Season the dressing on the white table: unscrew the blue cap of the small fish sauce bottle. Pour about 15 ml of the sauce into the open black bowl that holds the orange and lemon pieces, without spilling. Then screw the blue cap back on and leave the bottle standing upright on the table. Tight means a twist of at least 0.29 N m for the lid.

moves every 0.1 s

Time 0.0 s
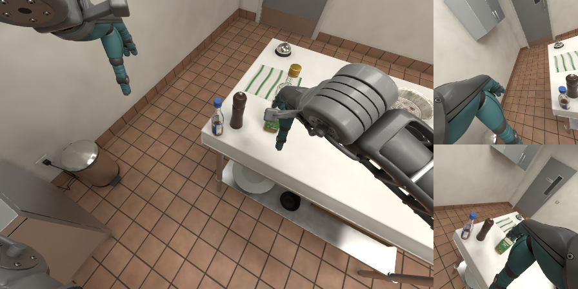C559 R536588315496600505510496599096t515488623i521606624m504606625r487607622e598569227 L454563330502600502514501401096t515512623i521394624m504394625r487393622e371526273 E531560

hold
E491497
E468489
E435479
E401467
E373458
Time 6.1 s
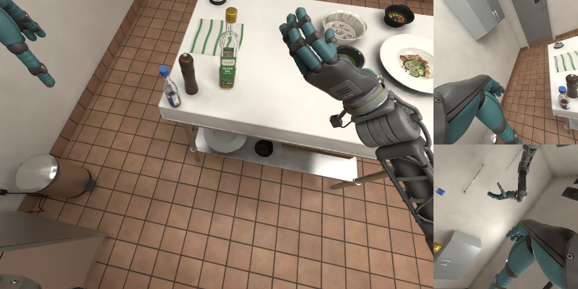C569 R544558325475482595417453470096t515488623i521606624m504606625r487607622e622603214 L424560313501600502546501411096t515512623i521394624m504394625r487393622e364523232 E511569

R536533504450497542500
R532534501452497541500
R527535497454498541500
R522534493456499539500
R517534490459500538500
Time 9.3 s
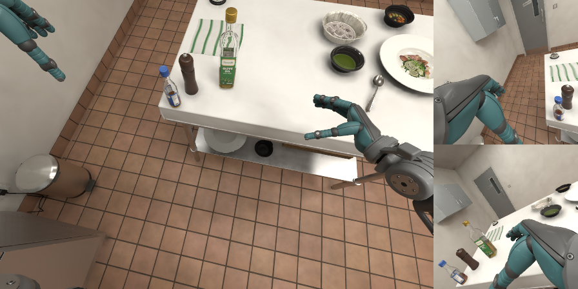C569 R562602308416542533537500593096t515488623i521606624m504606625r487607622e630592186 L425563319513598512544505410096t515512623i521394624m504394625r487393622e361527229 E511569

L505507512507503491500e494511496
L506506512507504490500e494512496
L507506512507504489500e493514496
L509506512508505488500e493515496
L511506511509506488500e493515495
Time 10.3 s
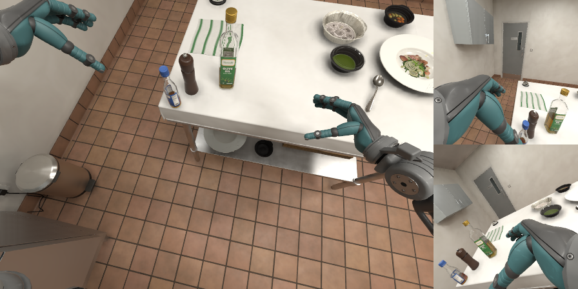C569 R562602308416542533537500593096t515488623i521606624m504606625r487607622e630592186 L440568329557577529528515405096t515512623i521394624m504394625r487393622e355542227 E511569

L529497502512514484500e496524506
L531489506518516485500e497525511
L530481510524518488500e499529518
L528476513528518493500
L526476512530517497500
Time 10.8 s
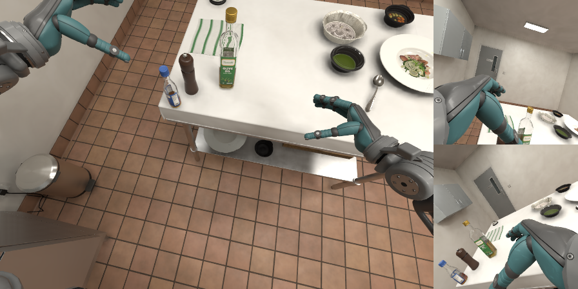C569 R562602308416542533537500593096t515488623i521606624m504606625r487607622e630592186 L454561332579554530509538408096t515512623i521394624m504394625r487393622e354556234 E511569

L527481508530516500500
L529487503530517502500
L533493499529518505500
L536500494529519507500
L539505489530520508500e517523533
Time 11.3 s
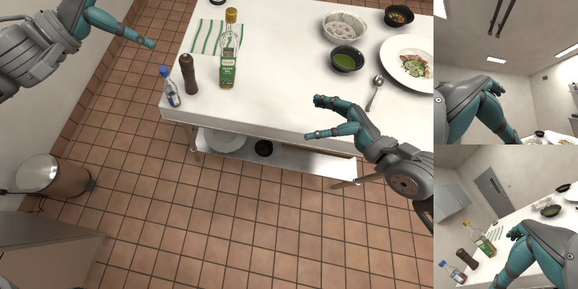C569 R562602308416542533537500593096t515488623i521606624m504606625r487607622e630592186 L472554334587540527479581446096t515512623i521394624m504394625r487393622e358568249 E511569

L541517485529521510500e520525533
L543526481528522513500e522521533
L543533478527523515500e524515533
L541540477526524517500e527514533
L538547477526525520500e528510532
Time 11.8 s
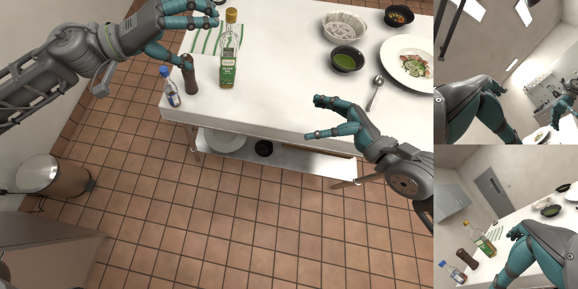C569 R561602308416542533537500593096t515488623i521606624m504606625r487607622e630592186 L493568323586550514450586504096t515512623i521394624m504394625r487393622e370578266 E511569

L536553476526525522500e531507532
L535558473527527524500e533502532
L535560465529532526500e540498535
L532559455530538528500e547490537
L525555449531542530500e551481536
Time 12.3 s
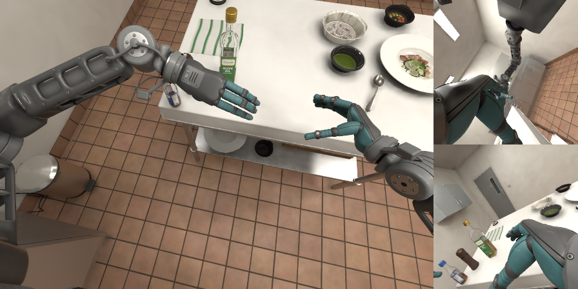C569 R562602308416542533537500593096t515488623i521606624m504606625r487607622e630592186 L511598306563578505442543570096t515512623i521394624m504394625r487393622e389579283 E511569

L514550451532543531500e552474532
L502545461532543531500e552470527
L491539476532541532500e554463522
L483531492532539534500e551459516
L477521506533536535500e550458510
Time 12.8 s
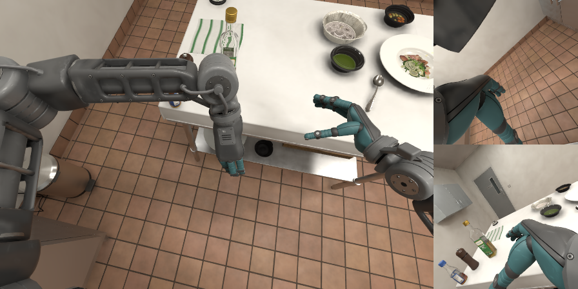C569 R562602308416542533537500593096t515488623i521606624m504606625r487607622e630592186 L509620290522595524506474596096t515512623i521394624m504394625r487393622e415562296 E511569

L474510517532533536500e549461505
L475498525532529536500e547461500
L476490528531525535500e545462495
L477486526529520534500e543466491
L478487520525515532500e539472490
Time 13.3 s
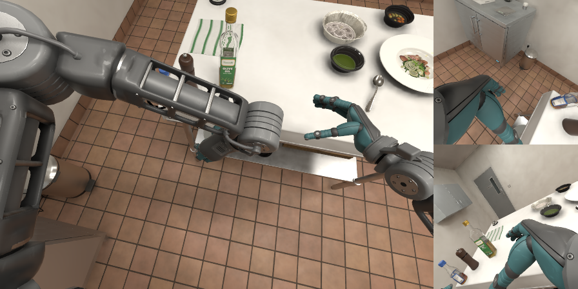C569 R562602308416542533537500593096t515488623i521606624m504606625r487607622e630592186 L495619304491571570571455554096t515512623i521394624m504394625r487393622e438543295 E511569

L479493514521510528500e536480490
L478500508517505523500e531487491
L477504504514503520500e527493492
L477505503512502518500e524495492
L479503503511501516500e523497492
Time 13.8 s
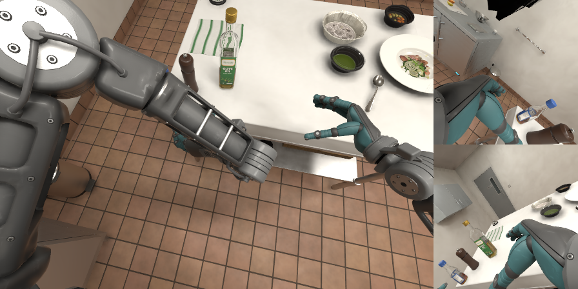C569 R562602308416542533537500593096t515488623i521606624m504606625r487607622e630592186 L483617310477540589591477534096t515512623i521394624m504394625r487393622e454537291 E511569

L480500504510500514500e519497493
L482498504509501513500e517497493
L484497505509501511500e516498493
L486496504509501510500e514498494
L488495504508501509500e513498494
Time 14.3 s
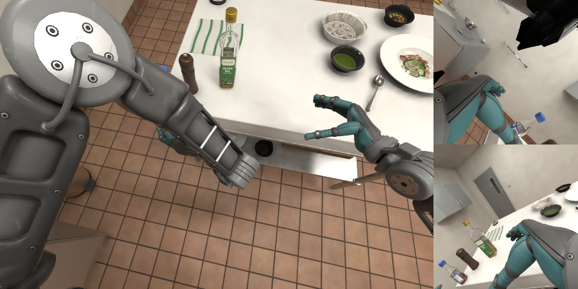C569 R562602308416542533537500593096t515488623i521606624m504606625r487607622e630592186 L474615312473518594595492529096t515512623i521394624m504394625r487393622e463535287 E511569

L490495504506501508500e510499495
L491495504505501506500e507499496
L493495503504501505500e506499497
L495497502504501504500e506499497
L497498501
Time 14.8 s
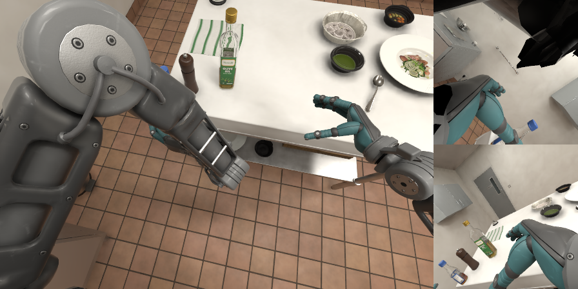C569 R562602308416542533537500593096t515488623i521606624m504606625r487607622e630592186 L469612314473506596596500527096t515512623i521394624m504394625r487393622e467535285 E511569

hold
hold
hold
hold
L500501499500499500500
L499502498498496498500
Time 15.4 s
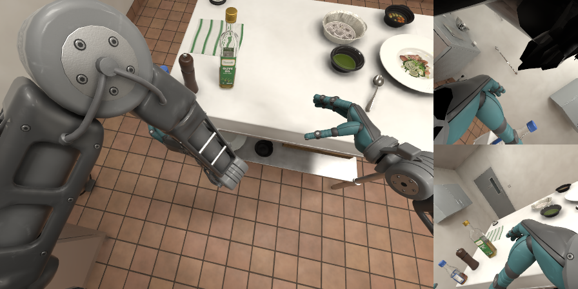C569 R562602308416542533537500593096t515488623i521606624m504606625r487607622e630592186 L469612314473505596596500527096t515512623i521394624m504394625r487393622e467535285 E511569

L497504497496493495500
L495505496493489492500
L495507493490485490500
L496507491488481487500e472503512
L497507489486479485500e467504513
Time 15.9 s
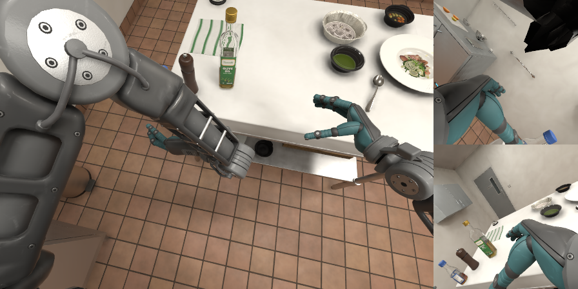C569 R562602308416542533537500593096t515488623i521606624m504606625r487607622e630592186 L467615311455523586587491548096t515512623i521394624m504394625r487393622e459535288 E511569

L498506487484476482500e463504512
L502504485481474479500e459505511
L506499486480472476500e454506510
L510493487479471474500e451508508
L513486490478471471500e449509505
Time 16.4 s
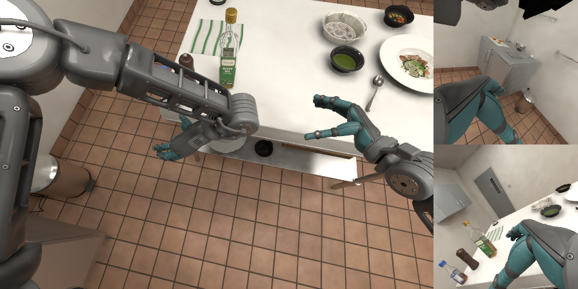C569 R562602308416542533537500593096t515488623i521606624m504606625r487607622e630592186 L468618302441566546551487585096t515512623i521394624m504394625r487393622e437538294 E511569

L515478494478471469500e447510501
R500500500 L515469499479472467500e446509497
L513461505480472466500e446512494
L509452511481473465500e447512491
L504447516483475465500e450513488
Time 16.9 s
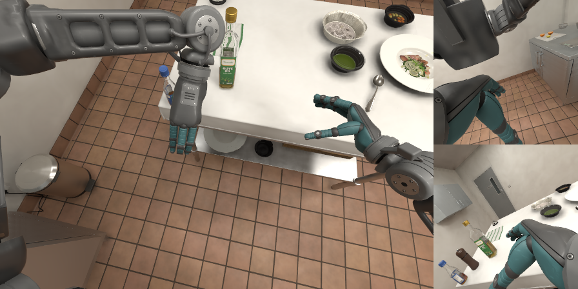C569 R562602308416542533537500593096t515488623i521606624m504606625r487607622e631592186 L477602300482598493500507600096t515512623i521394624m504394625r487393622e410543292 E511569

L497443520486477466500e453512485
L490442522488479467500
L483442522490481469500
L479445521492483472500
L477450519494485475500
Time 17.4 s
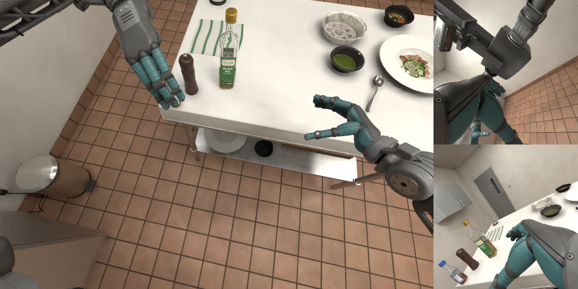C569 R562602308416542533537500593096t515488623i521606624m504606625r487607622e630592186 L474572310542588477477535591096t515512623i521394624m504394625r487393622e389548283 E511569

L477458515496487479500
L479466512497490484500
L483474508498493488500
L489484505499496492500
L495493502
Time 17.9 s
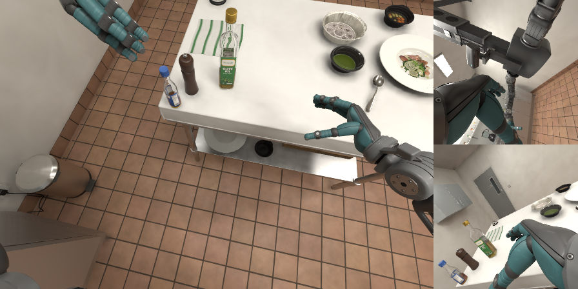C569 R562602308416542533537500593096t515488623i521606624m504606625r487607622e630592186 L465555316567572482473546585096t515512623i521394624m504394625r487393622e380551277 E511569

hold
hold
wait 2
R500498500 L500498500
R500492500e500493500 L500493500e500495500
R500485500e500485500 L500485500e500487500
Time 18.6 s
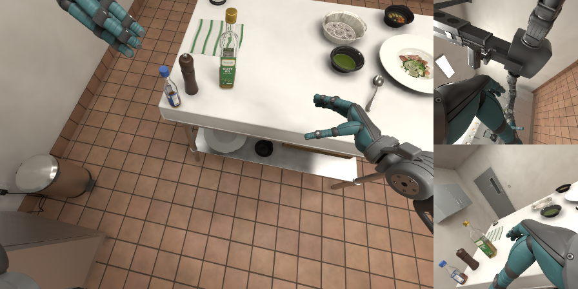C569 R562602308416542533537500593096t515488623i521606624m504606625r487607622e631592186 L465555316568572482473546585096t515512623i521394624m504394625r487393622e380550277 E511569

R500479500e500478500 L500479500e500480500
R500475500e501476501 L500474500e500477500
R500474500e501477501 L500474500e501477500
R500477500e500480500 L500478500e500479500
R500478500e500479500 L500479500e500479500
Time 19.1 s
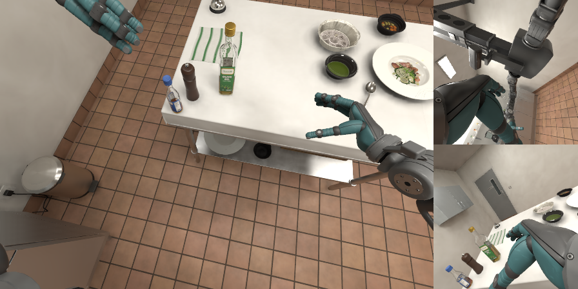C569 R562600308416542533537500593096t515488623i521606624m504606625r487607622e631590186 L465553316568572482473546585096t515512623i521394624m504394625r487393622e380549277 E511569

R500479500e500479500 L500480500e500479500
R501479500e500479500 L500479500e500480500
R500480500e500480500 L500479500e500480500
R500481500e500480500 L500480500e500480500
R500481500e500480500 L500481500e500480500
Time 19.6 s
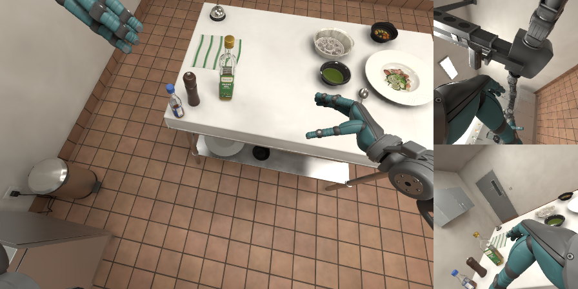C569 R562600307416542533537500593096t515488623i521606624m504606625r487607622e631591186 L465553316568572482473546585096t515512623i521394624m504394625r487393622e380550277 E511569

R500481500e500480500 L500482500e500481500
R500481500e500480500 L500481500e500481500
R500480500e500481500 L500480500e500480500
R500481500e500481500 L500480500e500480500
R500484500e499482500 L500484500e499482500
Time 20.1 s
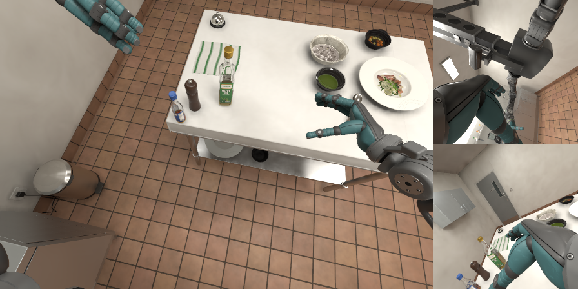C569 R562600307416542533537500593096t515488623i521606624m504606625r487607622e631591186 L465553316568572482473546585096t515512623i521394624m504394625r487393622e380550277 E511569

R500491500e499487500 L500492500e499487499
Re499494500
hold
L500499500
hold
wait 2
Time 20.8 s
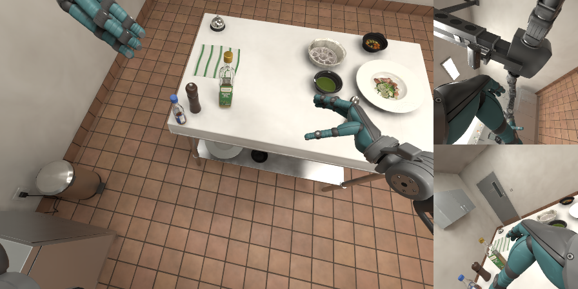C569 R562602308416542533537500593096t515488623i521606624m504606625r487607622e631592186 L465555316568572482473546585096t515512623i521394624m504394625r487393622e380551277 E511569

L502500499499501499500
L504502498499502498500
L507504497498503497500
L509505495496503496500
L512507493495505495500
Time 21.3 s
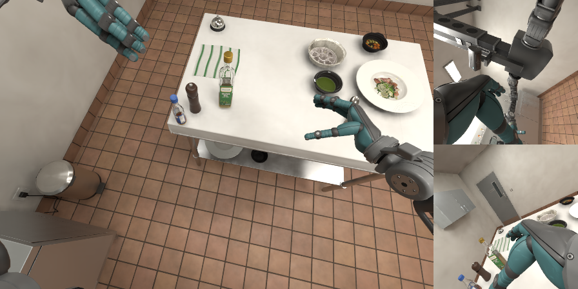C569 R562602307416542533537500593096t515488623i521606624m504606625r487607622e631592186 L467556315570568478478550584096t515512623i521394624m504394625r487393622e381552278 E511569

L514508491494506494500e507514508
L517509490493507492500
L518510489492507490500
L519510488491507489500
L520510486489508488500e510522509
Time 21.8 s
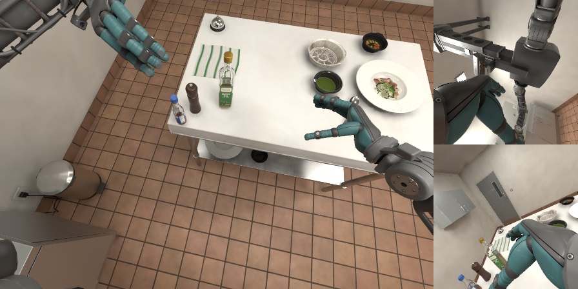C569 R562602308416542533537500593096t515488623i521606624m504606625r487607622e631592186 L476560309575554461496562578096t515512623i521394624m504394625r487393622e385560282 E511569

L520510485488508486500e512528508
L520510484486508484500e512529507
L519509485485507483500e512529505
L518509485483506483500e514536504
L517507485482505482500e513536501
